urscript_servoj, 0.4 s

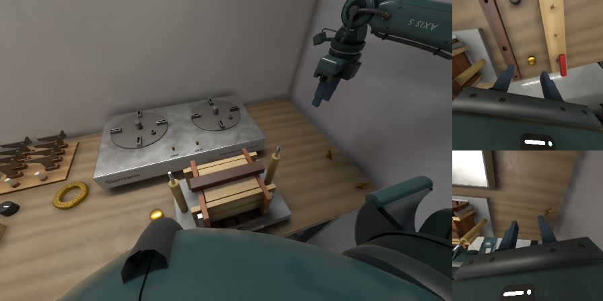R joints 123 69 -118 92 -79 93 2, 450 -430 1038, 0 0 -100, 31 -95 0, 40. L joints 124 91 -119 76 86 -97 -46, 341 640 982, -4 2 -100, -51 -86 0, 55. Torso joints 390. Base. Head -18 48. Camera 104 -24 1317, 64 -21 -74, -31 -95 0
servoj([2.1539, 1.2082, -2.0673, 1.5979, -1.3744, 1.6173, 0.0305]) # right
rq_move(162) # right
servoj([2.1619, 1.5891, -2.0688, 1.3267, 1.5070, -1.6895, -0.7978]) # left
rq_move(127) # left
set_torso([0.390])
set_base([0.000, 0.000, 0.0000])
set_head([-0.3139, 0.8365])

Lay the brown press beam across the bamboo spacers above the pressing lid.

servoj([2.0365, 1.4908, -2.1103, 0.9875, 1.6304, -1.5317, -0.7472]) # left
